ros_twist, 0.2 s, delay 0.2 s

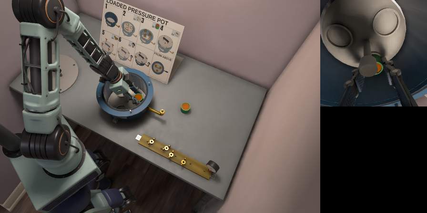R 416 129 51, 34 -25 -91, 60 80 0, 43. Camera 124 -408 1072, 30 37 -88, 78 -62 0

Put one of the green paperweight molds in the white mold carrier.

twist: {linear: {x: 0.000, y: 0.000, z: 0.000}, angular: {x: 0.00, y: 0.00, z: 0.00}}
gripper: {position: 0.041}
